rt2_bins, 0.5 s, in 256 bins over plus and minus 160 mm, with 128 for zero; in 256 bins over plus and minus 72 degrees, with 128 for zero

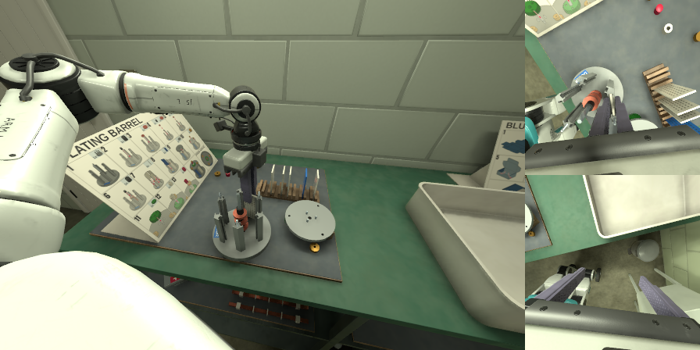R 383 -348 289, 0 0 -100, 0 -100 0, 128. L 434 273 125, -1 -1 -100, 100 8 -1, 13. Head 32 38. Camera 143 46 489, 67 42 -62, 53 -85 0

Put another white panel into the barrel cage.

0 128 128 128 128 128 128 0 150 130 170 128 127 104 213 128 128
